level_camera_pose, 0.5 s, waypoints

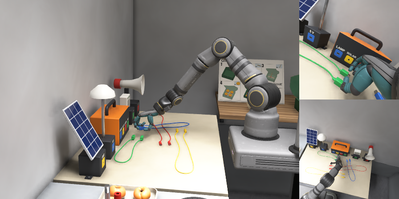R -31 537 1522, -24 93 -29, -96 -19 20, 10, tips 15 23 90, 15 55 92, 5 37 63. Base. Camera 579, 0 25 97, 100 -1 0
R492634631476593471404481520010t500500500i500500500m500500500 B500500500

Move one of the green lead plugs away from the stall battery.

R491645630479595477403482516010m500500499
